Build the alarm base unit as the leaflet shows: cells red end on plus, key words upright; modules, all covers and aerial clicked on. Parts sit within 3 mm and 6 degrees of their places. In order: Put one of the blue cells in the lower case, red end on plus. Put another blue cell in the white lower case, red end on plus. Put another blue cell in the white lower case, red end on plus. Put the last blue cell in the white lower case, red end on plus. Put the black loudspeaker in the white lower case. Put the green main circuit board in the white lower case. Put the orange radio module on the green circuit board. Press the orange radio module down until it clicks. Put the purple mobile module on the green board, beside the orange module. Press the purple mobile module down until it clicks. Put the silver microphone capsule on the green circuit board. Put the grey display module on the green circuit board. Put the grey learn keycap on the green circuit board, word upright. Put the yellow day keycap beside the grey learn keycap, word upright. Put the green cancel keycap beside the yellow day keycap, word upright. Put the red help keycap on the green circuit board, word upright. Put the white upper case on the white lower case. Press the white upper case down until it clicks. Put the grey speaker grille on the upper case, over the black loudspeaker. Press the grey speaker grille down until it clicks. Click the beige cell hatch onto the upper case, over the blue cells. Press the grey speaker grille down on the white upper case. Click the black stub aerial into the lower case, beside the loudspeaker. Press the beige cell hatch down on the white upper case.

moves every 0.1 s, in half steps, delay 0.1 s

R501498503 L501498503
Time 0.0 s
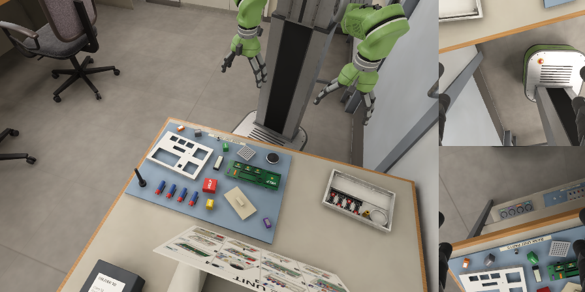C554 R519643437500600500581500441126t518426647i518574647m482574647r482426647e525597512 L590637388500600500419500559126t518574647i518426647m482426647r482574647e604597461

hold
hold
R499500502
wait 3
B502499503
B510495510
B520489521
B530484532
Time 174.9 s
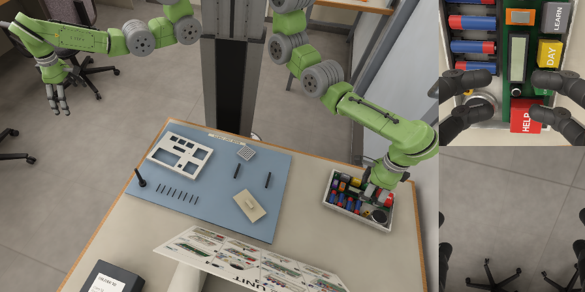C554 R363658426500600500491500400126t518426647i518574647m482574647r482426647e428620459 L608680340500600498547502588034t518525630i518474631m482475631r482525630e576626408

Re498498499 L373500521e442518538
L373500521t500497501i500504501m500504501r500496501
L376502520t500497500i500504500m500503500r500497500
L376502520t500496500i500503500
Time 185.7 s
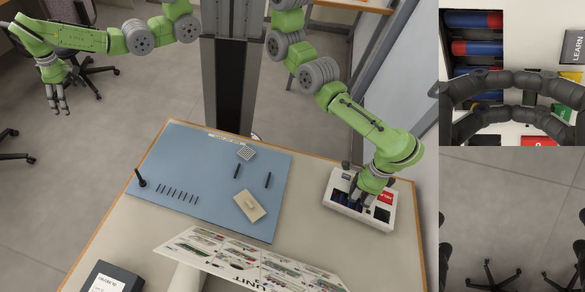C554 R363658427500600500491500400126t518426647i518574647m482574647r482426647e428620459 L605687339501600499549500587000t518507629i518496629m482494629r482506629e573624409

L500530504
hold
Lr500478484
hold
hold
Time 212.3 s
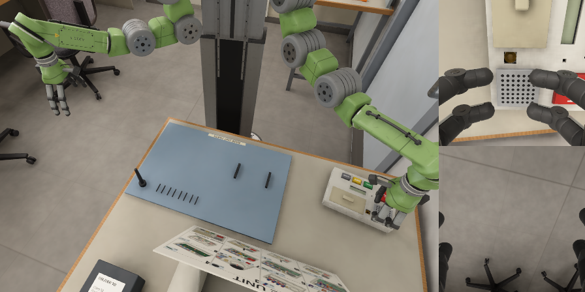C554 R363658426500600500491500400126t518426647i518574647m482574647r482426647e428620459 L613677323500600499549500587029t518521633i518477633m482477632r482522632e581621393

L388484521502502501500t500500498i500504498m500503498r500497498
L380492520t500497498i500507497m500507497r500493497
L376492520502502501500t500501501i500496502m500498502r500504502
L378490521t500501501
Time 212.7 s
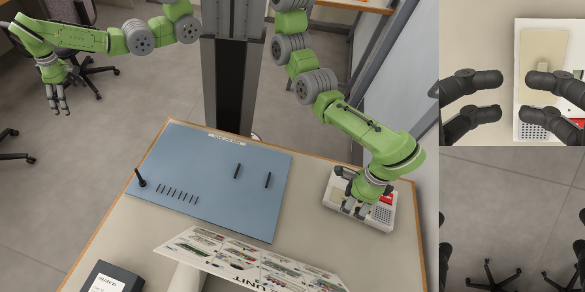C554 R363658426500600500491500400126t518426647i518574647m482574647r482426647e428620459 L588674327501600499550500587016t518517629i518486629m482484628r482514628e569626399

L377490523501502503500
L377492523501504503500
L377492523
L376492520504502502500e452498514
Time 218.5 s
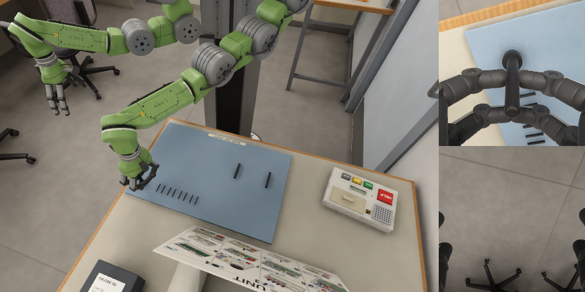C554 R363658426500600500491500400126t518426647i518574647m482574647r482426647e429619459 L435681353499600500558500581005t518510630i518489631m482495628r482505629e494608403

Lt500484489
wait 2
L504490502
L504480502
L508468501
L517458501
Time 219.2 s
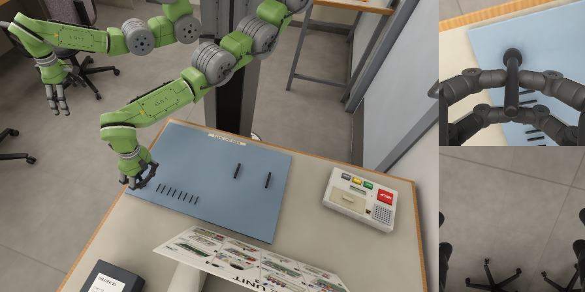C554 R363658426500600500491500400126t518426647i518574647m482574647r482426647e429619459 L435678352499600500558501581005t518510630i518489631m482495628r482505629e494608403

L538458497
L562464492
L590478489500498500500
L609490484
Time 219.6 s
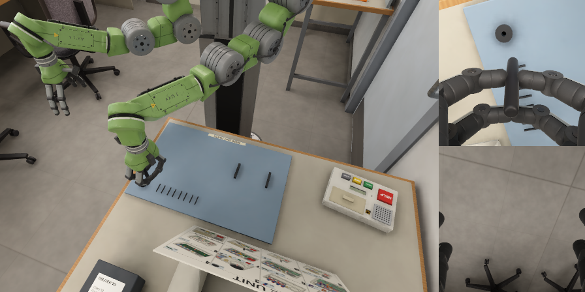C554 R363658426500600500491500400126t518426647i518574647m482574647r482426647e429619459 L445670351499600499558501581005t518510630i518489631m482495628r482505629e500609404

L619498482503498499500
L622498481503496497500e567528507
L624498482e564530508
L624500482501498498500
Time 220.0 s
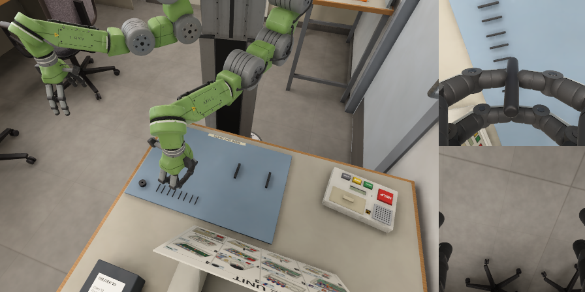C554 R363658426500600500491500400126t518426647i518574647m482574647r482426647e428619459 L470669347498600500556501583005t518510630i518489631m482495628r482505629e516616407

L622500481501498498500
L624500482
L624500482501498498500
L622500481501498498500
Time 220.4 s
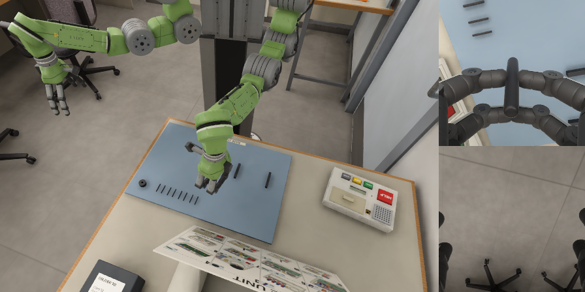C554 R363658426500600500491500400126t518426647i518574647m482574647r482426647e428619459 L496669342499600500555501583005t518510630i518489631m482495628r482505629e529621410

L622498481501498498500
L624498482501496498500
L624500482e544510495
L622498481e542510490
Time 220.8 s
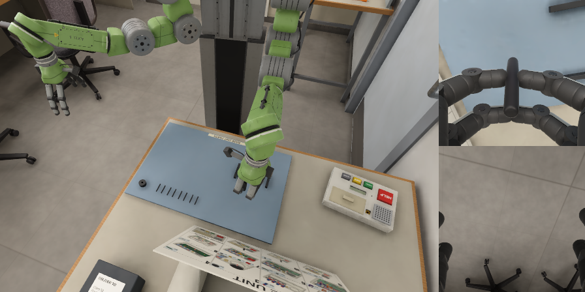C554 R363658426500600500491500400126t518426647i518574647m482574647r482426647e428619459 L522669338499600500554501584005t518510630i518489631m482495628r482505629e540622411

Re498500499 L619498482499498497500e541508487
L619498482
L621500483501498498500
L621498483501496498500
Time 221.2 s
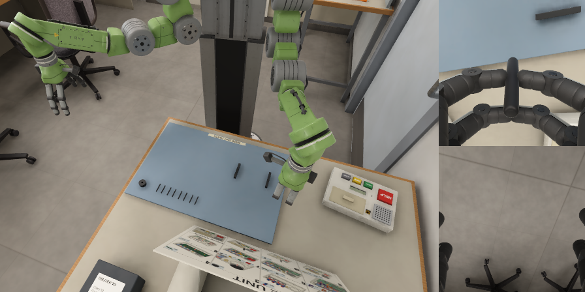C554 R363658426500600500491500400126t518426647i518574647m482574647r482426647e428620459 L548669334499600500553500585005t518510630i518489631m482495628r482505629e550624409

L619498482
L619498482498498499500
L619498482498498499500
Re500498500 L622496481e552496466
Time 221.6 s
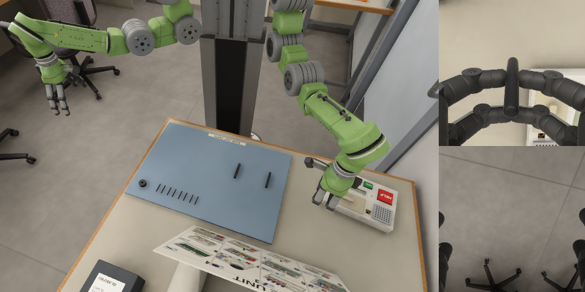C554 R363658426500600500491500400126t518426647i518574647m482574647r482426647e428620459 L574669329499600500551500586005t518510630i518489631m482495628r482505629e560623404

L622496481499498497500
L617498481
L607504483499496497500
L593508486
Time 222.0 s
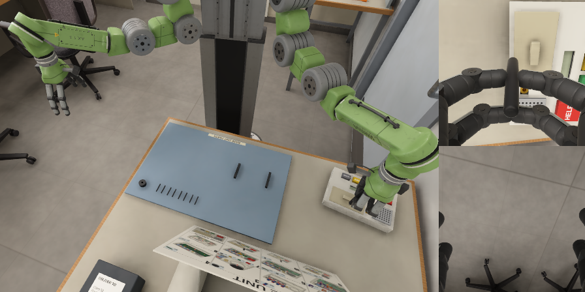C554 R363658426500600500491500400126t518426647i518574647m482574647r482426647e428619459 L600669325499600501550500587005t518510630i518489631m482495628r482505629e572620397

L568514490
L542518494
L519516497
L504512500
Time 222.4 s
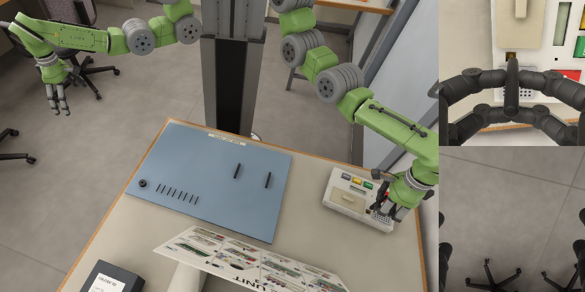C554 R363658426500600500491500400126t518426647i518574647m482574647r482426647e428619459 L613673323500600501549499587005t518510630i518489631m482495628r482505629e580617392

L499506502
L497502503498500499500
L497498501
hold
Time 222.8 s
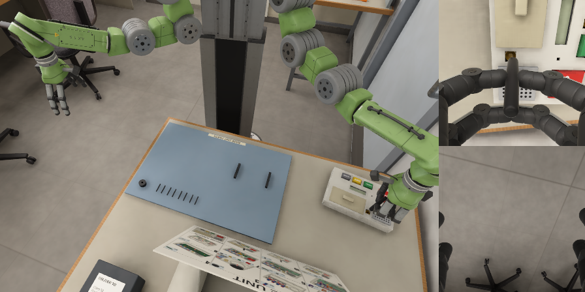C554 R363658426500600500491500400126t518426647i518574647m482574647r482426647e428619459 L613674323500600500549500587005t518510630i518489631m482495628r482505629e581618392

hold
hold
L497498501
L497498503
L497498503
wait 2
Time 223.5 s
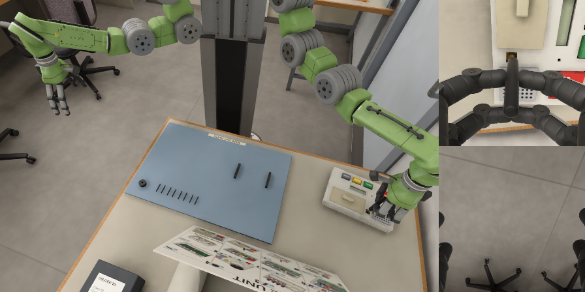C554 R363658426500600500491500400126t518426647i518574647m482574647r482426647e428619459 L613674323500600500549500587005t518510630i518489631m482495628r482505629e580618393

L499502502
L499506502497500501500
L499512502
L498518504497498501500
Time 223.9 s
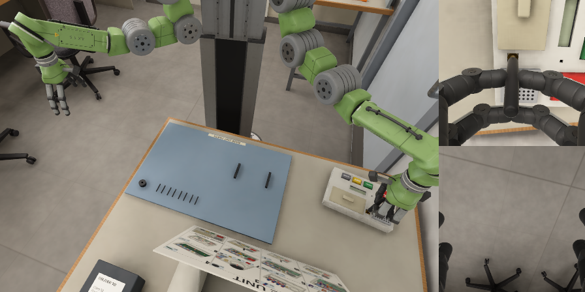C554 R363658426500600500491500400126t518426647i518574647m482574647r482426647e428619459 L613675323500600499549501587005t518510630i518489631m482495628r482505629e580619393

L499518502
L501518503498500499500
L501514503
L498518504
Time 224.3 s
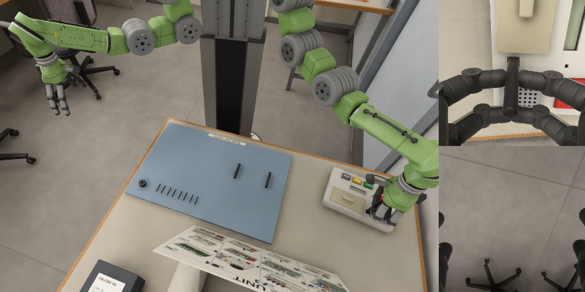C554 R363658426500600500491500400126t518426647i518574647m482574647r482426647e428619459 L613679322500600498548502587005t518510630i518489631m482495628r482505629e580621394

L498520504
L498522504
L499520502
Lt500488493i500520487m500516489r500484489
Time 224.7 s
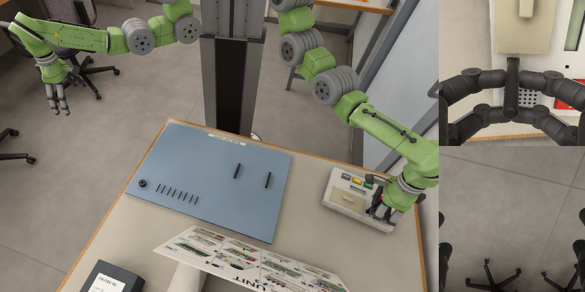C554 R363658427500600500491500400126t518426647i518574647m482574647r482426647e428619459 L613679323500600497548502587005t518511630i518489630m482495628r482505629e580621393

Lt500496498i500508497m500506497r500494497
L498518504t500500501i500500501m500500501r500500501
Lt500501500i500499501m500499500r500501500
Lt500502500i500498501m500498499r500501499
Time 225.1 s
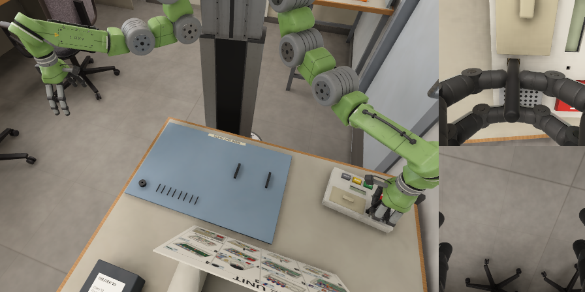C554 R363658426500600500491500400126t518426647i518574647m482574647r482426647e428619459 L612680323500600498548502587007t518512630i518489630m482494630r482506630e580621393

Lt500502500i500498500m500498499r500502499
L501496503t500506501i500494500m500493500r500507500
Lt500508501i500493500m500491501r500510501
Lt500504501i500496500m500492501
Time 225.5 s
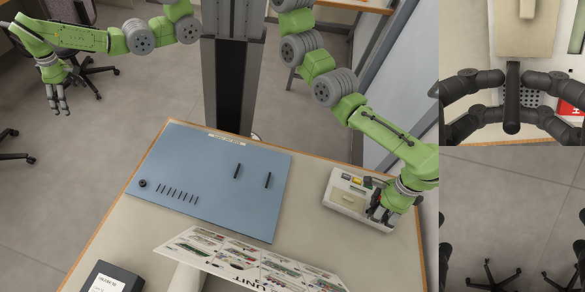C554 R363658426500600500491500400126t518426647i518574647m482574647r482426647e428619459 L613681323500600498548502587016t518516630i518485631m482489629r482511629e580622394

Lm500495501
L499496502t500501500i500497500m500495501r500505501e500486500
L499490502t500507501i500492500m500490501r500509501e500484500
L499478502t500511500i500488500m500487500r500513500e500488500
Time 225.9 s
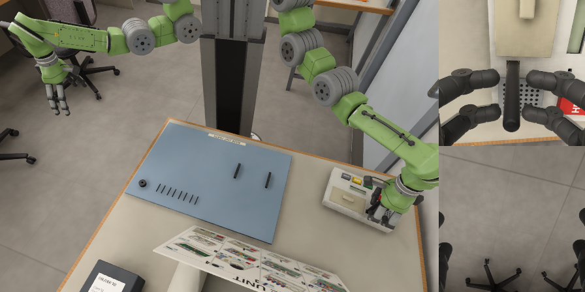C554 R363657426500600500491500400126t518426647i518574647m482574647r482426647e428619459 L613681322500600498548502587023t518520631i518481631m482481630r482519631e580621394

L498466504m500490500e502490496
L499450502
L499442502
L499440508
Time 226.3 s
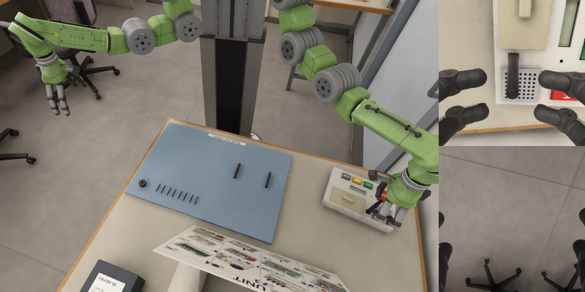C554 R363658426500600500491500400126t518426647i518574647m482574647r482426647e429619459 L613672323500600498548502587044t518530631i518470631m482470631r482530630e580618394

L495444517
L487452534t500505505i500493507m500493507r500507507
L482462551t500507508i500492508m500492508r500508508
L477470564t500506506i500494506
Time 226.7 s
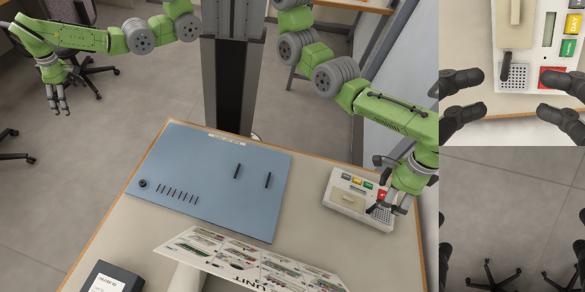C554 R363658426500600500491500400126t518426647i518574647m482574647r482426647e429619459 L611661327500600497548502587052t518533634i518466635m482466635r482534634e579615396

L473476573
L473482573t500501501r500500501
L476486566
L482488551
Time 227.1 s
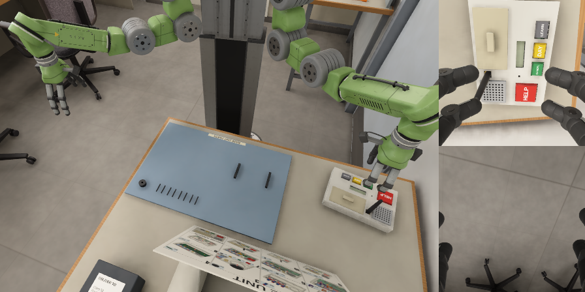C554 R363658426500600500491500400126t518426647i518574647m482574647r482426647e429619459 L605656342501600497549503587060t518538639i518462638m482462638r482538638e573617409

L487494534
L495498517
L499500508
hold
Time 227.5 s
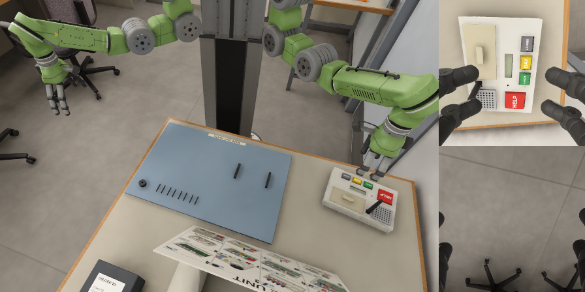C554 R363658426500600500491500400126t518426647i518574647m482574647r482426647e428619459 L603655348500600497548502587060t518538639i518462638m482462638r482538639e570617415

hold
hold
L498500499
L498504495t500498497i500503496m500503496r500497496
L494518489t500491492i500509492m500509492r500491492
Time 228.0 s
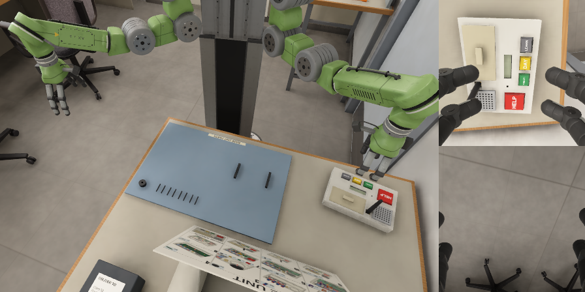C554 R363658426500600500491500400126t518426647i518574647m482574647r482426647e428619459 L603655348500600498548502587060t518538639i518462638m482462638r482538639e570617415

L491534481t500488493i500512493m500512493r500488493
L487552475502500501500i500511496m500511496r500489496
L483566469i500506499m500506499r500491499
L482572466i500505499m500505499
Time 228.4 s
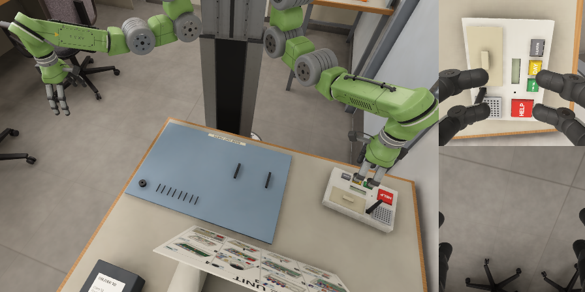C554 R363658426500600500491500400126t518426647i518574647m482574647r482426647e428619459 L601663344499600499548501587037t518527631i518473631m482473631r482527631e570620412

L483570469501502498500t500498500i500505500m500505500r500496500
L485564474t500496500i500504500m500504500
L487556479t500496499i500501499m500501499r500498499
L492538488t500493497i500506497m500506497r500492496
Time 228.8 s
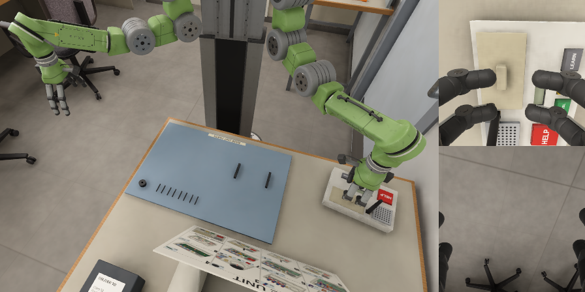C554 R363658426500600500491500400126t518426647i518574647m482574647r482426647e428619459 L597678337500600501549499587028t518524631i518479631m482479631r482521631e570626408

L498522495t500500499i500501500m500501500r500499500
L500514500t500498499i500506498m500506498r500495498
L499510502t500501502i500498502m500498502r500504502
L499514502
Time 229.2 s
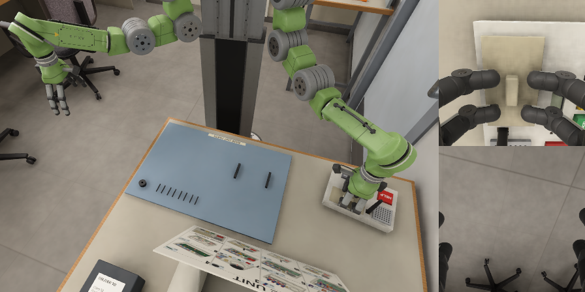C554 R363658426500600500491500400126t518426647i518574647m482574647r482426647e429619459 L596684335500600500549500587022t518520629i518482629m482482629r482517629e569629407

L501518503
L501520503
L501530503i500498501m500498501
L501534503
